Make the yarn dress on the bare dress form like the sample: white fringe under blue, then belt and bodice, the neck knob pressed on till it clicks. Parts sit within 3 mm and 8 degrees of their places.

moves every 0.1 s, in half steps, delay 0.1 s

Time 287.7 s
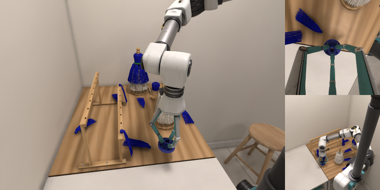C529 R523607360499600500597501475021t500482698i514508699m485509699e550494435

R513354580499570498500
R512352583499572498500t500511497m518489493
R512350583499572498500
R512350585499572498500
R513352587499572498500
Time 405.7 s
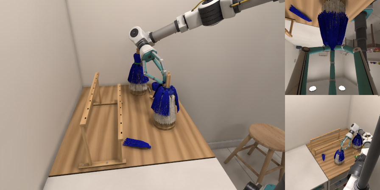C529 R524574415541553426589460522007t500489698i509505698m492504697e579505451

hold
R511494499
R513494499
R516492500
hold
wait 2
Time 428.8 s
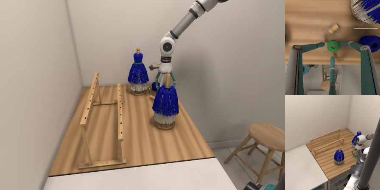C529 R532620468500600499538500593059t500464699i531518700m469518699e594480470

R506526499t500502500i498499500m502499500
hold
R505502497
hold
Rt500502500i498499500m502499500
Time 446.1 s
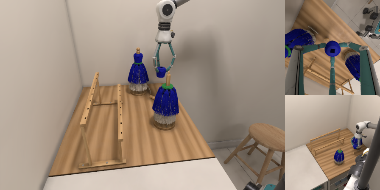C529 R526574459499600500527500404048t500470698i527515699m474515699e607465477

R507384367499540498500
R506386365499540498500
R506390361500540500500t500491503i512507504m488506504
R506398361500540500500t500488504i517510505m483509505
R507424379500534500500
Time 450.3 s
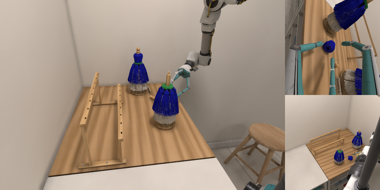C529 R543610457442546432419456539070t500459700i535521699m465521699e588492464

R501506497
hold
hold
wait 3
R499498498
R497500499
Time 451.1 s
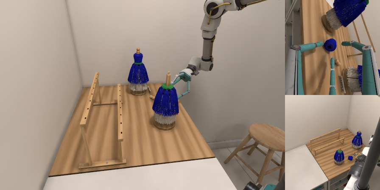C529 R543613457437542434423455545070t500459700i535521699m465521699e589498464

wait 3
R502496499
hold
hold
R488510484
R478522469
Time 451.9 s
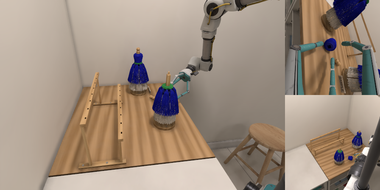C529 R542613457437542434423455544070t500459700i535521699m465521699e589498463

R467532459502502499500
R466532460t500502500i499499500m501499500
R470526467t500505499i495496499m506497499
R479520475t500502500i499499500m502499500
R488512484t500506500i495497500m505497500
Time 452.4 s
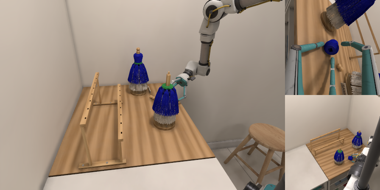C529 R536619451437543435423455545062t500462699i533519699m468519699e588502461

Rm503498501
R500492496t500505500
R501478497t500505500i496498500m504498500
R501460497m504497500
R501448497t500501500i499500500m501499500
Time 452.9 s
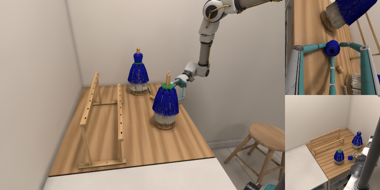C529 R535619450437543435423455545052t500468699i528516699m472517700e588502461

R502454499t500505499i494496499m508494498
Rt500513497i485491496m516490495
R503486498t500516496i481489495m520489494
Rt500510498i487493497m512493497
Rt500489503i512507504m487507504
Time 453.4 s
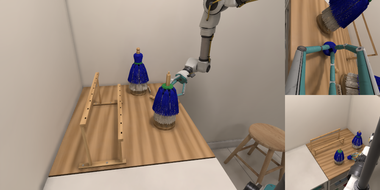C529 R535613450437543435423455545014t500484696i511506695m490506694e587494464

hold
Rm486508504
hold
hold
hold
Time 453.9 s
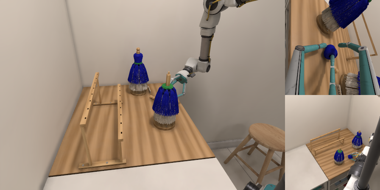C529 R535613449437543435423455545045t500471700i525514700m475514700e587494464

hold
R501496497
R500496496
R498492492
R496490489
R491488484
R490488483
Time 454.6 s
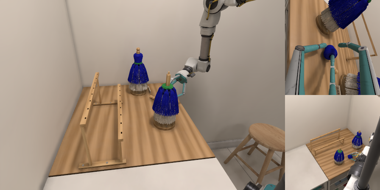C529 R535612449437543435423455545045t500471700i525514700m475514700e587493464

R489486481
R489486481
R489488481
R491490480
R489492481
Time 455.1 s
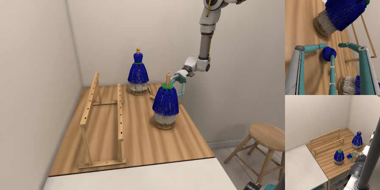C529 R532610445437543435423455545045t500471700i525514700m475514700e587490464

R489492481
R490492483
R494494485
R497492490
R500488496
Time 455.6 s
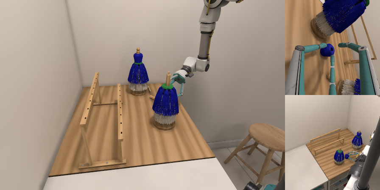C529 R530609442437543435423455545045t500471700i525514700m475514700e587488465

R506476503
R509468508
R509472508
R506480506
hold
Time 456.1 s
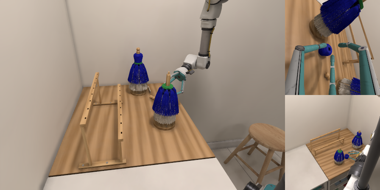C529 R531605443437543435423455545045t500471700i525514700m475514700e588484466

hold
hold
R499482498511490499500t500497500i503501500m498501500
R495468496524480498500t500492500i507504500m493504500
R491448496536468495500t500488500i511507500m489507500
R487438494544458496500
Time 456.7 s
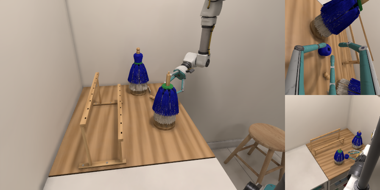C529 R531603443441548435420452537056t500465700i530517700m470517700e590476468

R485430495545450495500t500495500i505503500m495503500
R484428495545444495500
R483428494544440496500
R482430496539438496500e507450496
R483434494535436496500
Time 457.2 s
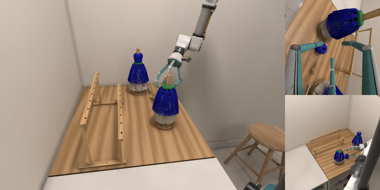C529 R529591442466569436414450493071t500458700i536521700m464521700e595458470

R483438494532432496500
R484444493529430495500
R484452493529426498500
R486474492531424506500
R490500490535422517500
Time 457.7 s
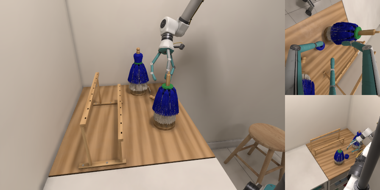C529 R527581441495582443428458445071t500458700i536521700m464521700e591453466

R491524489537422525500
R492540486538422531500
R489550485539420533500
R491558484541418532500
R491562484541418527500
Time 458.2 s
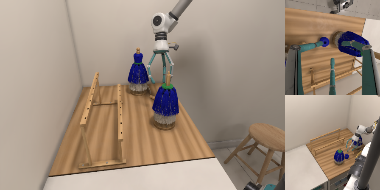C529 R525587440504593464470467411071t500458700i536521700m464521700e588455465

R491566484541420523500
R492570486538428518500
R493570488535438513500
R494564494527452508500
R496554498519466505500
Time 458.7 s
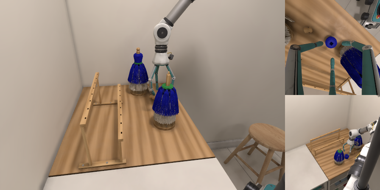C529 R523601439502600491524491403071t500458700i536521700m464521700e583463462

R500534500514480504500
R502518499
hold
hold
hold
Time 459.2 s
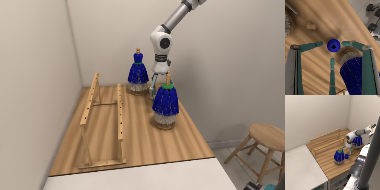C529 R522608439500600500538500408071t500458700i536521700m464521700e583472463

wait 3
R504496500
R506496499
R506496499500498500500
hold
hold
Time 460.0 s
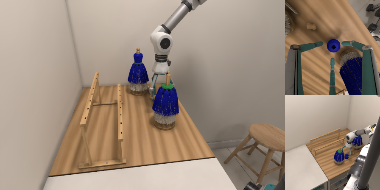C529 R522608439500600500539500408071t500458700i536521700m464521700e583472462

hold
R504512500
R505528497498502501500
R505542497
R503544498t500503500i498499500m502499500
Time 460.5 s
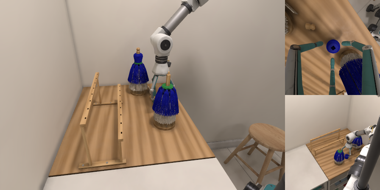C529 R523611439500600500539500408071t500458700i536521700m464521700e583474463

R503538498500500500500t500504499i495497499m505497499
R504528500t500502500i498499500m502499500
hold
R504506500
hold
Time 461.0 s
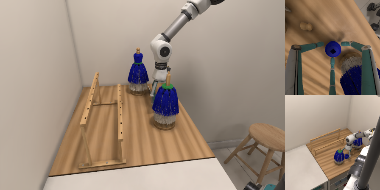C529 R523618439500600500539500408066t500460699i534520699m466520700e584482463

Rt500503500i498498500m502498500
Rt500505500i496497500m504497500
Rt500505500m504497500
Rt500505500i495498500m505498500
Rt500501500i499500500m502500500
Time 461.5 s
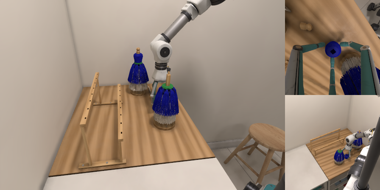C529 R523618439500600500539500408057t500465700i530517700m470517700e584483463

Rt500505499i493496499m507496499
Rt500510498i487492497m514492497
Rt500515496i480489494m520489494
R503494501
R503486501
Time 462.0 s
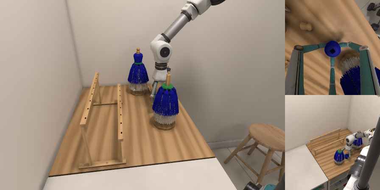C529 R523618439500600500539500408049t500470699i527515699m473516699e584483463

R502474499m518489494
R503458498
R503446498
R503454498
hold
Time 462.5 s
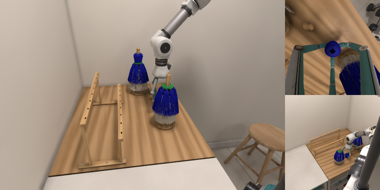C529 R523612439500600500539500408049t500470698i527515699m473516699e583477463

hold
hold
hold
R504460495
R504422491500498500500e501438497
